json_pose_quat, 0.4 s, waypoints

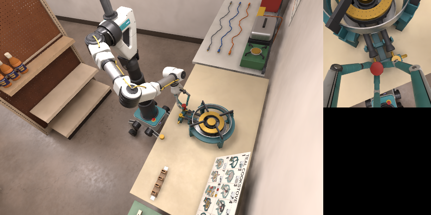R 468 -52 106, 31 -6 -95, -68 -71 -18, 25, tips 0 -20 199, 17 10 198, -15 8 198. Base. Camera 887 -695 1222, -41 41 -82, 83 54 -14
{"arm": {"position": [0.468, -0.052, 0.106], "rotation": [0.034, -0.912, 0.378, -0.155], "gripper": 0.025, "thumb": [0.000, -0.020, 0.199], "index": [0.017, 0.010, 0.198], "middle": [-0.015, 0.008, 0.198]}, "base": [0.000, 0.000, 0.000]}

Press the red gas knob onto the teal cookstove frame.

{"arm": {"position": [0.467, -0.052, 0.095], "rotation": [0.037, -0.913, 0.378, -0.150], "gripper": 0.010, "thumb": [0.000, 0.001, 0.193], "index": [-0.010, -0.007, 0.186], "middle": [0.008, -0.008, 0.187]}}
